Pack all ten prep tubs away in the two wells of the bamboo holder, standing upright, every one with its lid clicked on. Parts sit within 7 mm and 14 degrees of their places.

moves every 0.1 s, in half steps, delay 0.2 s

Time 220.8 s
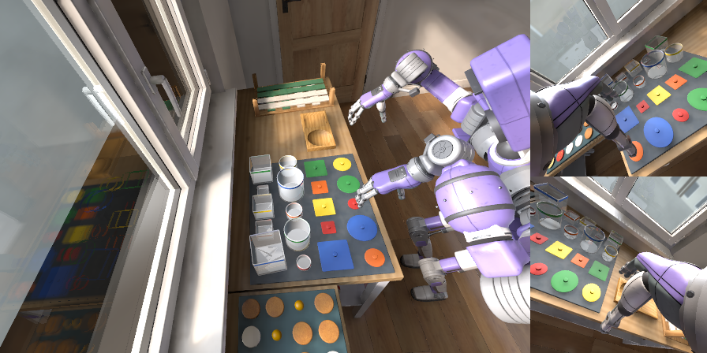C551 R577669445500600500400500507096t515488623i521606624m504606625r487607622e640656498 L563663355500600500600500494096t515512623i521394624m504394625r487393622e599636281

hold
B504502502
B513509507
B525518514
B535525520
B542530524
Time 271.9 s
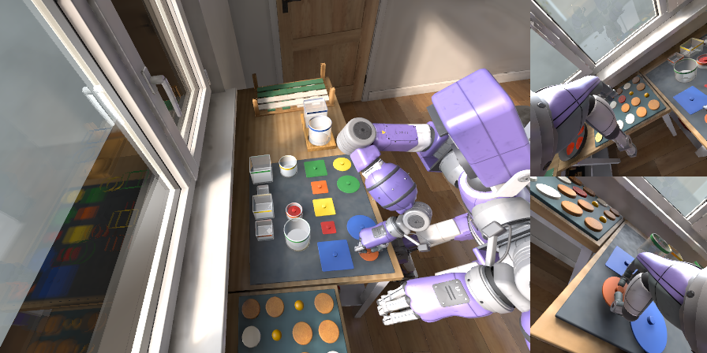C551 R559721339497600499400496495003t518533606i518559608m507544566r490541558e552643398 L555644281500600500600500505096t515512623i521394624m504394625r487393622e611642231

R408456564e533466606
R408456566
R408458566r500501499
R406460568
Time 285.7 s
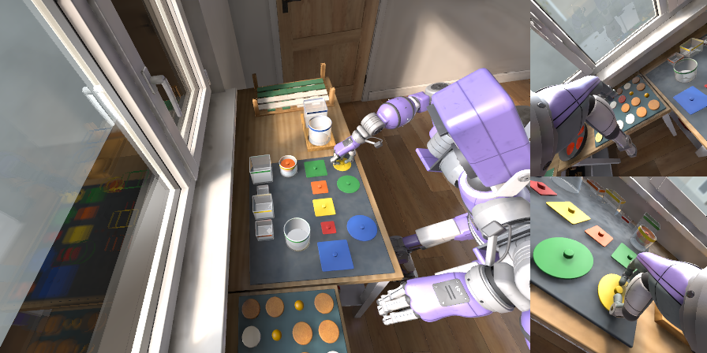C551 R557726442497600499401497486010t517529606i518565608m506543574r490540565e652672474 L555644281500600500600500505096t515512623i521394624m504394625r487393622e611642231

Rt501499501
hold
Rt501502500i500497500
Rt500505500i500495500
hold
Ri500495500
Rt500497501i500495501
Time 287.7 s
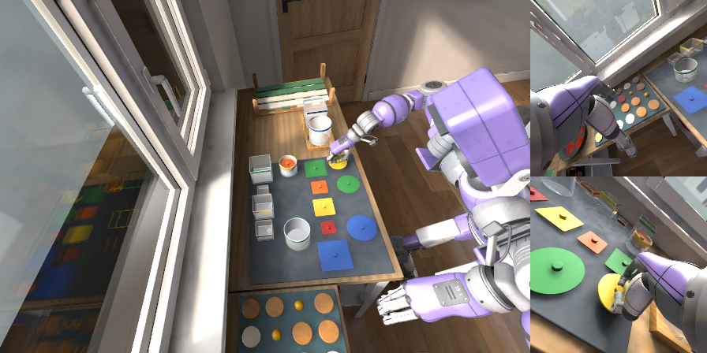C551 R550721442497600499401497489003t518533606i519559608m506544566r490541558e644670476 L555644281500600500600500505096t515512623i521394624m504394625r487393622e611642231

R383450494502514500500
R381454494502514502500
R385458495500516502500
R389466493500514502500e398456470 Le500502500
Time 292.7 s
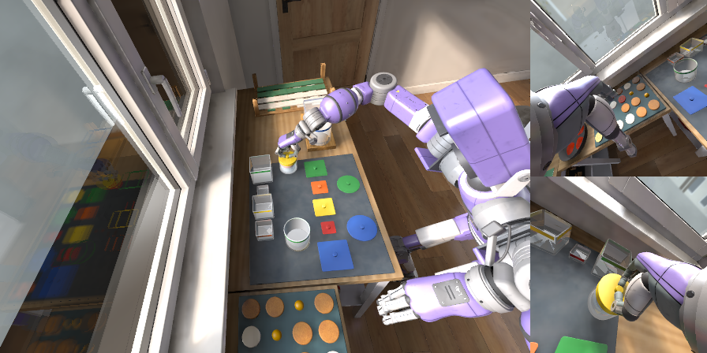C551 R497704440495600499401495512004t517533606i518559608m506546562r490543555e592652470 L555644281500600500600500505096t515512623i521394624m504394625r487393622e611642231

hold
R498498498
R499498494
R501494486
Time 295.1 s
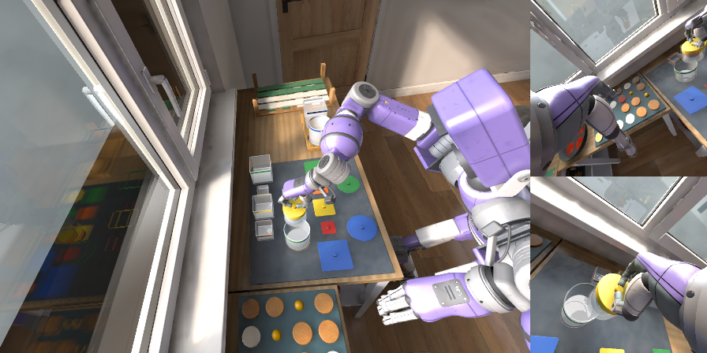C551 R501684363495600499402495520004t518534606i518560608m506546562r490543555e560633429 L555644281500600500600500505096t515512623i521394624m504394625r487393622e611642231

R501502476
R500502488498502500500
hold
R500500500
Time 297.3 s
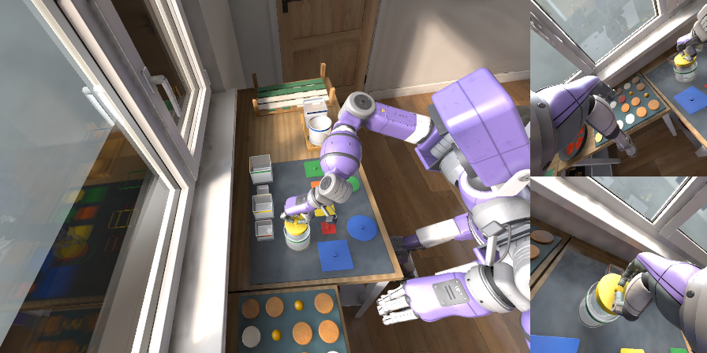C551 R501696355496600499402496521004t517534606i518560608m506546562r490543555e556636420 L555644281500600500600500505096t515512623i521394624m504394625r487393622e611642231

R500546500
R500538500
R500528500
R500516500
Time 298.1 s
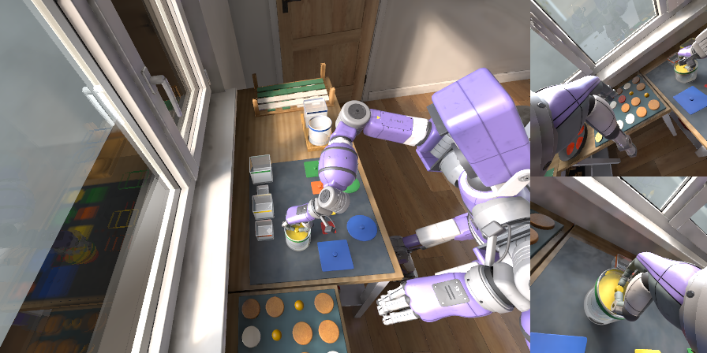C551 R501709355495600499402496521004t517534606i518560608m506546562r490543555e554644420 L555644281500600500600500505096t515512623i521394624m504394625r487393622e611642231

hold
hold
hold
R500498500t499506497i501493497
Rt500502499i501497499
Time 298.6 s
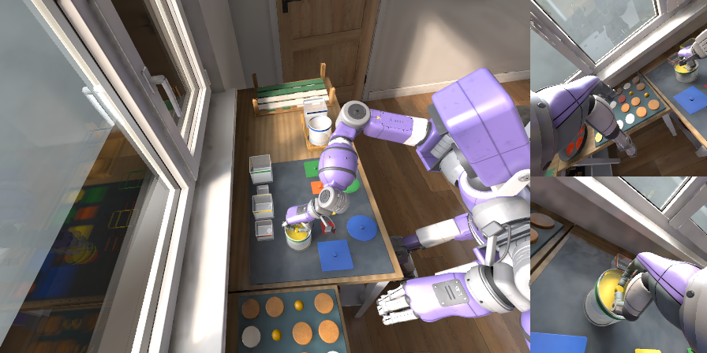C551 R501709355496600499402496521004t517534606i518560608m506546562r490543555e554644420 L555644281500600500600500505096t515512623i521394624m504394625r487393622e611642231

R500496500t500499500i500501500
Rt501498500
R504490503500502500500t500498500i499502500
R509482508500504500500t500498500
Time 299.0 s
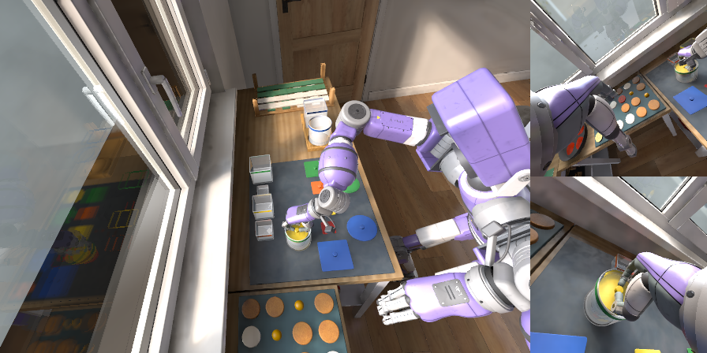C551 R501709355495600499402496521006t517533606i518561608m506546562r490543555e554643420 L555644281500600500600500505096t515512623i521394624m504394625r487393622e611642231

R519476518500510500500t500498500i500502500
R531476532500520500500t500499500m500499503r500499503
R550482550500530498500m500498507r500499505
R565492565500540498500m500498507r500499505
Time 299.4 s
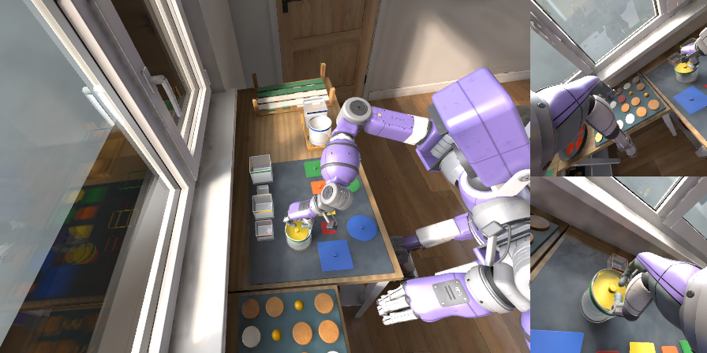C551 R504705358495600499404496526008t517531606i518562608m506546563r490543555e555642421 L555644281500600500600500505096t515512623i521394624m504394625r487393622e611642231

R575504577500546498500m500499507r500499505
R580516582500548498500m500500505r500499505e519494540
R584522585502550498500r500499504
R586522585502552498500r500499503
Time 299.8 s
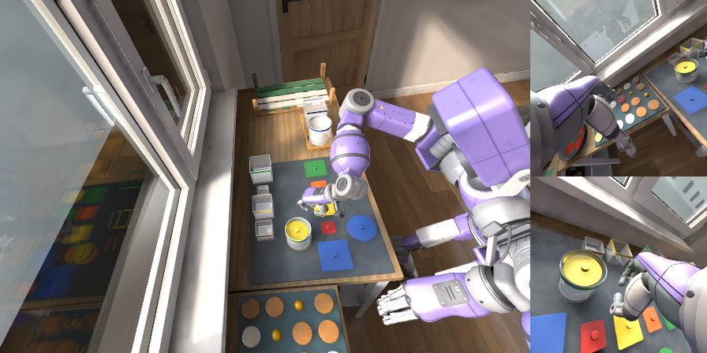C551 R520705374496600500418497556007t517531606i518563608m506543572r490541563e559639431 L555644281500600500600500505096t515512623i521394624m504394625r487393622e611642231

R584524585503552496500m500500501
R584524585501552496500e525494539
R584524585501552496500e529490540
R582524583503550496500e528508544
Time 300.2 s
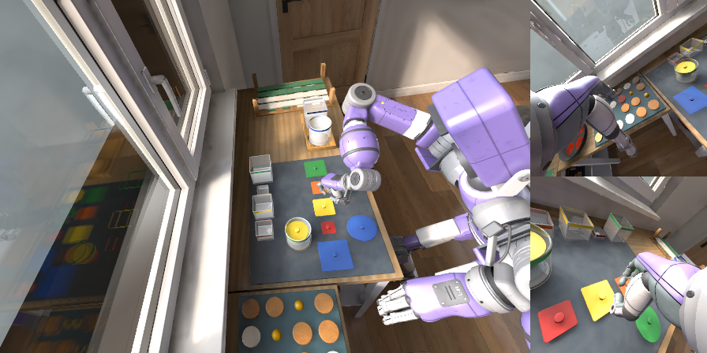C551 R538709392497600501444497583007t517531606i518563608m506543574r490540566e564640441 L555644281500600500600500505096t515512623i521394624m504394625r487393622e611642231

R577526578503548496500e529518550
R568526570502542498500
R557524555500534498500
R540520538500524498500
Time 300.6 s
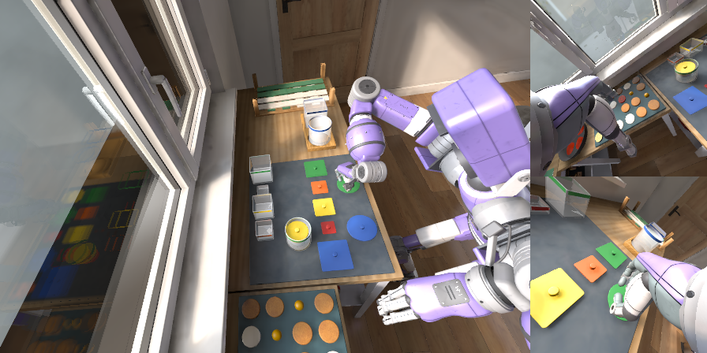C551 R552714407498600503471497596007t517531606i518563608m506543574r490540566e569641448 L555644281500600500600500505096t515512623i521394624m504394625r487393622e611642231

R522516523500514498500
R508510510
hold
hold
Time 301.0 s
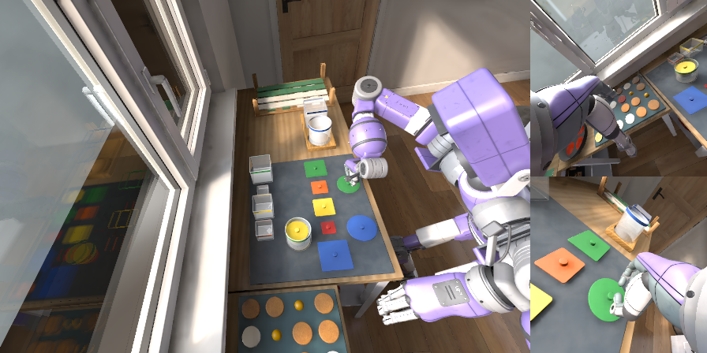C551 R560717414499600503486497599007t517531606i518563608m506543574r490540566e574645455 L555644281500600500600500505096t515512623i521394624m504394625r487393622e611642231

hold
R500510500t501498501i500502500
R500520500
R498528500
R498530500
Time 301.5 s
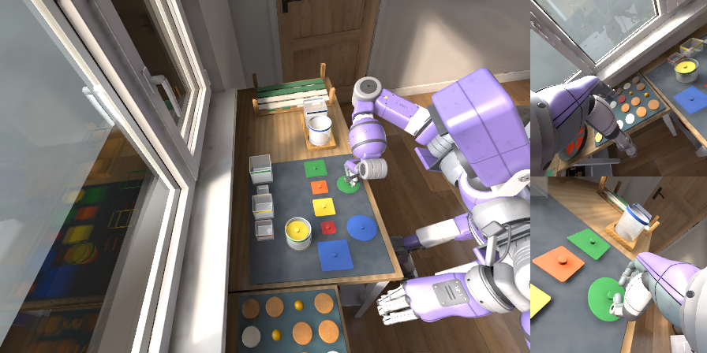C551 R560719414499600503486497599009t517530606i518564608m506543574r490540566e574646455 L555644281500600500600500505096t515512623i521394624m504394625r487393622e611642231

R500528500
R500522500
R500516500
R500510500
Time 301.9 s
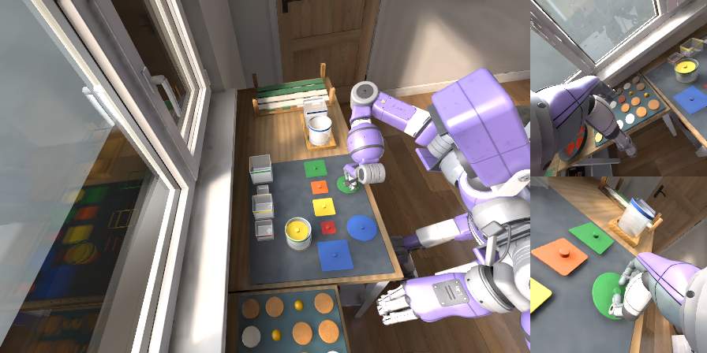C551 R560725414499600503486497599010t518529607i518565608m506543574r490540566e572649454 L555644281500600500600500505096t515512623i521394624m504394625r487393622e611642231

R500506500
Ri499500500
Rt499500500
hold
Rt500503500i500497500
Rt500505500i500495500
hold
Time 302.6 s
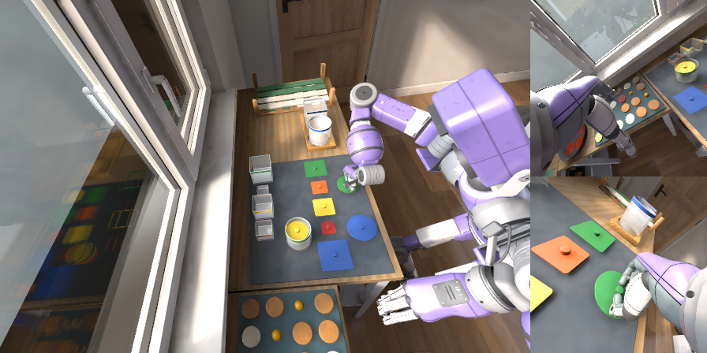C551 R559726414499600503486497599010t517529606i518565608m506543574r490540566e571650454 L555644281500600500600500505096t515512623i521394624m504394625r487393622e611642231

Ri500495500
Rt500497500i500495500
Ri500500501
Rt500501499i500499499
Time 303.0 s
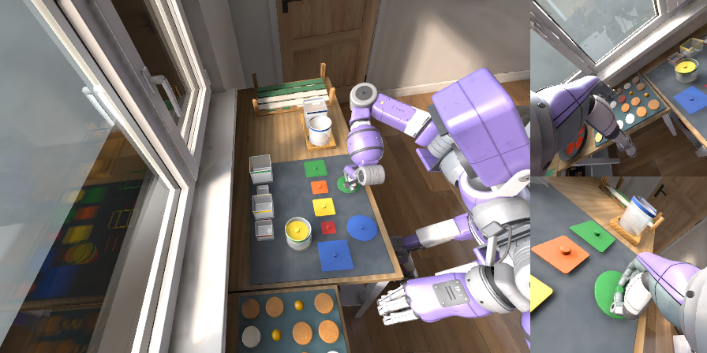C551 R559726414499600503486497599004t517533606i518560608m506543574r490540566e571650454 L555644280500600500600500505096t515512623i521394624m504394625r487393622e611642231

Rt501505499i501498499m500500497r500500497
Rt501506499i501496498
R500502500t501504499i501495498m500500497r500500497
R500500500t501505499i501494498m500500497r500500497
R496494497m500500497
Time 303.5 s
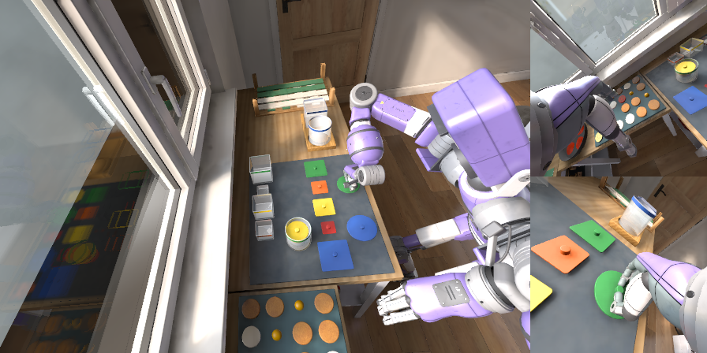C551 R559726414499600503486497599004t518533605i519560607m506543571r490540563e571650454 L555644280500600500600500505096t515512623i521394624m504394625r487393622e611642231

R490486490m500500497r500500497
R476474477500498500500
R464464463500496500500t500506498i501493497m500500497r500501497e478470467
R447458445500492500500e468458445
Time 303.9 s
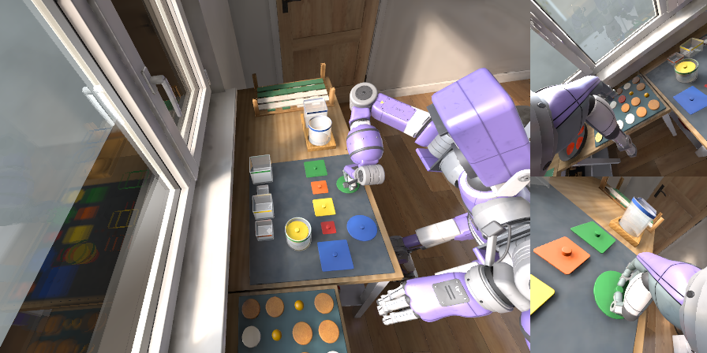C551 R558725412499600503485497599003t518533606i519559608m506543568r490540560e570649452 L555644281500600500600500505096t515512623i521394624m504394625r487393622e611642231

R436456431500490500500m500500497r500501498e463448428
R427456423500490500500e464452420
R420454420500490500500t501506497m500501498r500501499e467464418
R421456420500490500500e471478425
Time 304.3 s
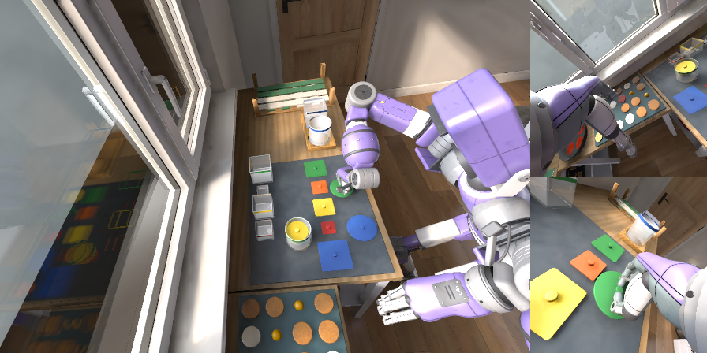C551 R546716400499600503480497598003t517533606i519559608m506543564r490542557e563639438 L555644281500600500600500505096t515512623i521394624m504394625r487393622e611642231

R423456420500490502500e475482426
R422458418500488502500e478486423
R420460418500488502500e480492421
R420464416498488502500e483494415
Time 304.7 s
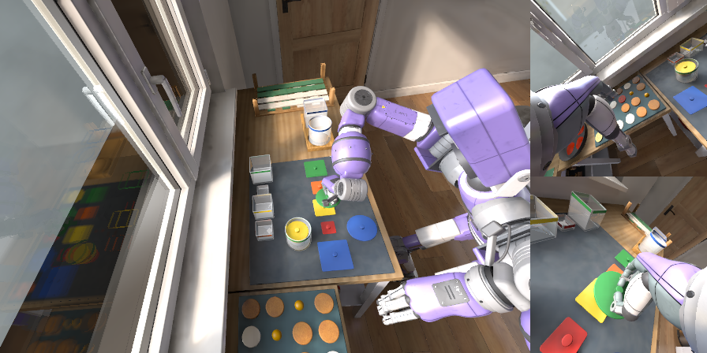C551 R530706383499600504473496596004t518533606i519559608m506544563r490542556e557635422 L555644281500600500600500505096t515512623i521394624m504394625r487393622e611642231

R423470420498490502500e492484411
R425474423500490502500e496488404
R433482432500490502500
R447492449500492502500
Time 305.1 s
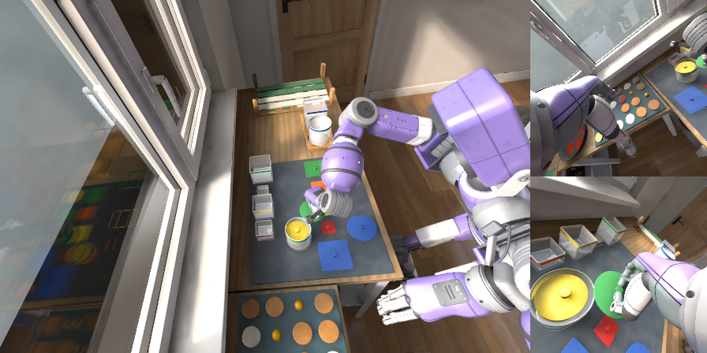C551 R515700368499600503466497594004t518533606i519559608m506544563r490542556e555633407 L555644281500600500600500505096t515512623i521394624m504394625r487393622e611642231

R464500467
R479504482500498502500
R491504492
R496502497
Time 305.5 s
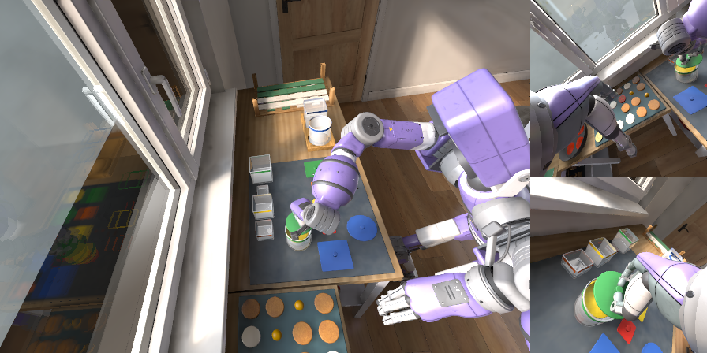C551 R504697356499600503462497592004t518533606i519559608m506544563r490542556e554635393 L555644281500600500600500505096t515512623i521394624m504394625r487393622e611642231

hold
hold
hold
R500508502
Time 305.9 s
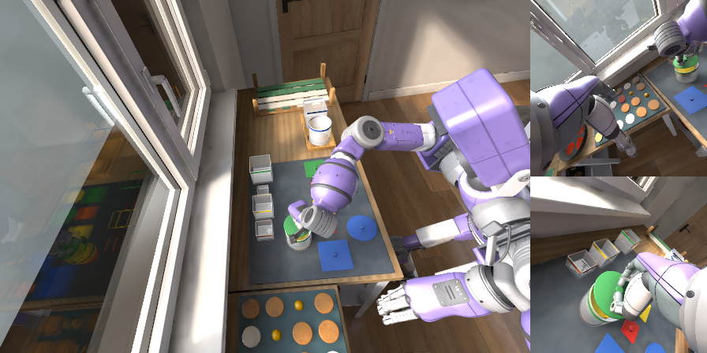C551 R502698355498600503461497592004t518533606i519559608m506544563r490542556e554636391 L555644281500600500600500505096t515512623i521394624m504394625r487393622e611642231

R502516502
R502522500
R500520500500500502500
R500520500
R500516500
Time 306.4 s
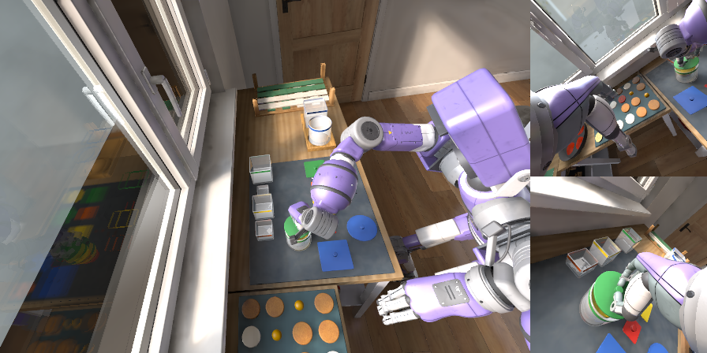C551 R503701355498600503461497592004t518533606i519559608m506544563r490542556e554637392 L555644281500600500600500505096t515512623i521394624m504394625r487393622e611642231

R500512500
R500508500
R500508500
R500508500
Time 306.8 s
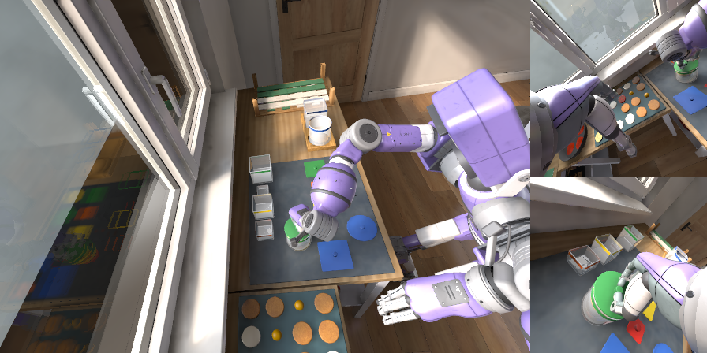C551 R502704355498600503461497592004t518533606i519559608m506544563r490542556e553639392 L555644281500600500600500505096t515512623i521394624m504394625r487393622e611642231

R500512500
R500520500
R500528500
R500534500
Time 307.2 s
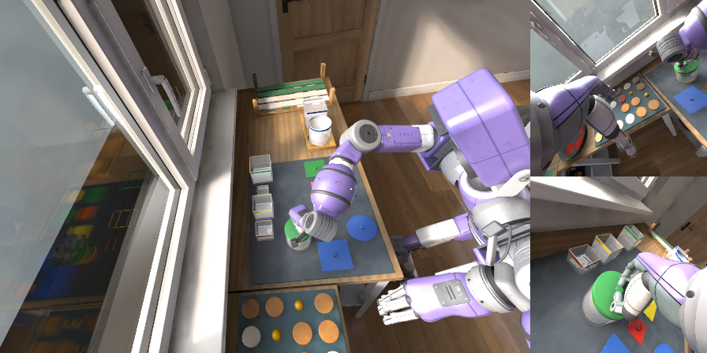C551 R502705355497600503461496592004t518533606i519559608m506544563r490542556e553640392 L555644281500600500600500505096t515512623i521394624m504394625r487393622e611642231

R500536500
R500538502
hold
hold
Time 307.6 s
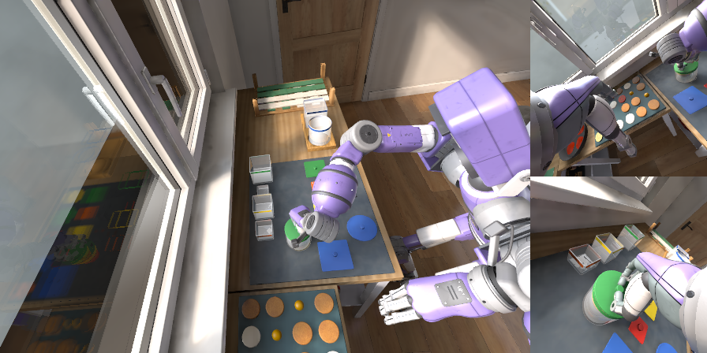C551 R503706355496600502462496592004t518534604i519560606m506544563r490542556e553640392 L555644280500600500600500505096t515512623i521394624m504394625r487393622e611642231

R498524502t501507498i501491497m500501500r500501499
R498514502i501490497
R500504502
R500498502
R500496500
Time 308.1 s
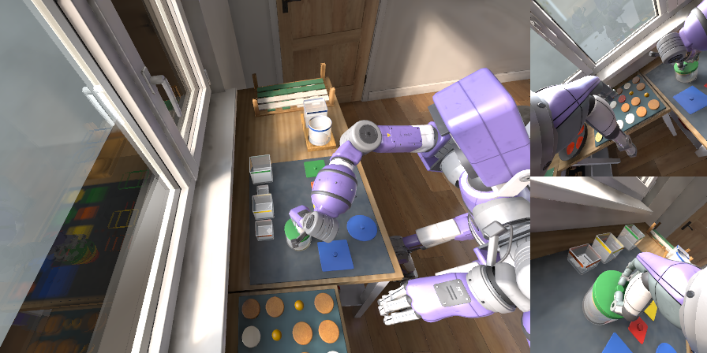C551 R503706355497600502461497592004t518534605i519560607m506545563r490543556e553640392 L555644280500600500600500505096t515512623i521394624m504394625r487393622e611642231

R500492500
R500486500
R500478500
R500474500
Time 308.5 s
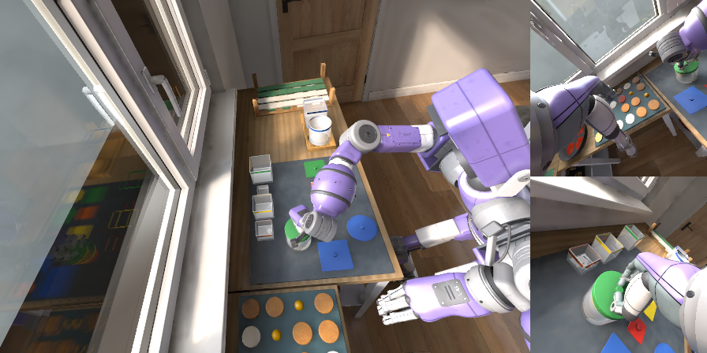C551 R503705355498600503461497592004t518533606i519559608m506545563r490543555e553639392 L555644281500600500600500505096t515512623i521394624m504394625r487393622e611642231

R500474500
R500480500
R500484500
hold
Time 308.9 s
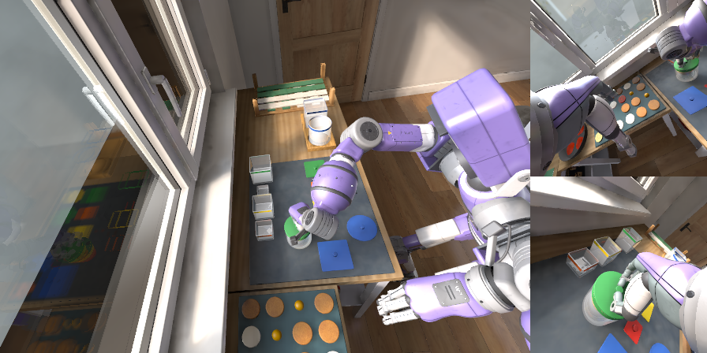C551 R502700355498600503461497592004t518533606i518559608m506545563r490543555e554637392 L555644281500600500600500505096t515512623i521394624m504394625r487393622e611642231

hold
hold
hold
hold
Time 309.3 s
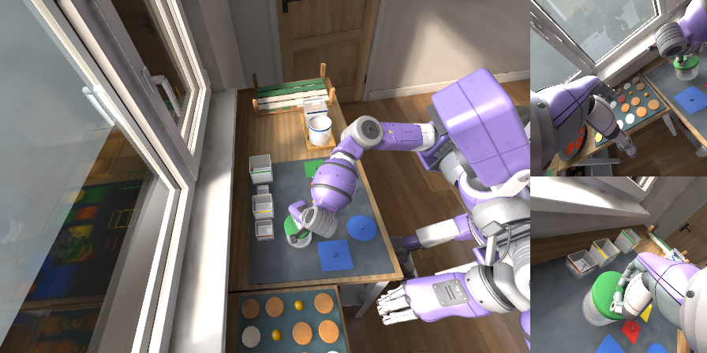C551 R502699355498600502461497592004t518533606i518559608m506545563r490543555e554637392 L555644281500600500600500505096t515512623i521394624m504394625r487393622e611642231

R501498504
R504496511
R506494522
R508490532
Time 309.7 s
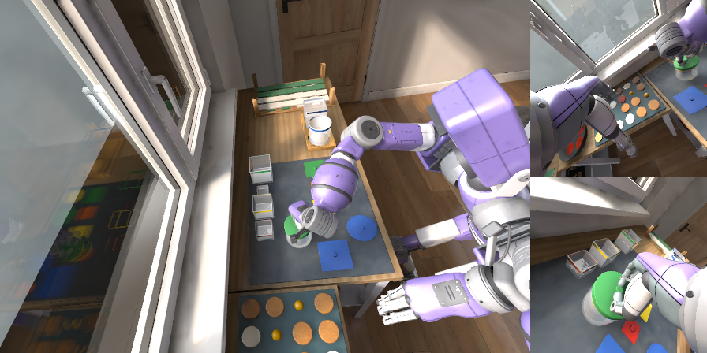C551 R503699356498600503461497592004t518533606i518559608m506545563r490543555e554636393 L555644280500600500600500505096t515512623i521394624m504394625r487393622e611642231

R512488545
R516484558
R519482571e514472568
R522480579
